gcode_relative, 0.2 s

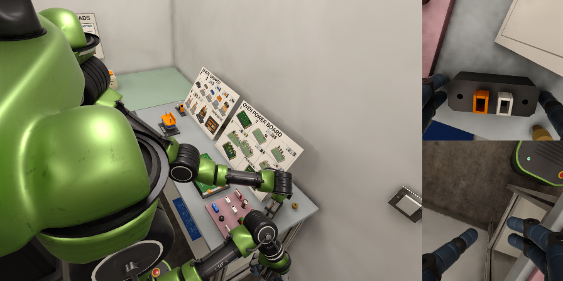R 433 -284 58, 0 0 -100, -48 88 0, 35, tips 0 -27 145, 12 26 147, -12 26 147. L 655 -90 22, -1 0 -100, 94 33 -1, 112, tips 0 65 145, 12 -64 147, -12 -64 146. Base. Camera 95 -411 847, 42 64 -64, 87 -49 7

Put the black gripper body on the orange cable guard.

T1 G91 G1 X0.0 Y0.0 Z0.0 A0.0 B0.0 C0.0 S35.3
T2 G91 G1 X0.0 Y0.0 Z0.0 A0.0 B0.0 C0.0 S111.0
T2 M100 (thumb) 0.0 -1.6 0.3
T2 M100 (index) 0.0 1.2 -0.4
T2 M100 (middle) 0.0 2.5 0.0
